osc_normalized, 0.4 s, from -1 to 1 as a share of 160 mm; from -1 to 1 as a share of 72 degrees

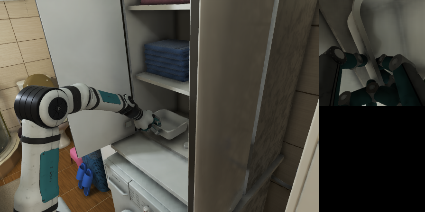R 666 200 70, 64 -2 -77, 21 -96 20, 30, tips 0 -25 144, 14 -5 145, 8 13 145, -17 22 146, 20 7 93. Camera 49 -522 660, 60 67 -44, 72 -69 -5

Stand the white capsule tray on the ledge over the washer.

[-0.264, -0.036, -0.019, 0.000, 0.001, 0.004, 0.81, 0.000, 0.000, 0.000, 0.000, 0.000, 0.000, 0.000, 0.000, 0.000, 0.000, 0.000, 0.000, 0.000, 0.000, 0.000]
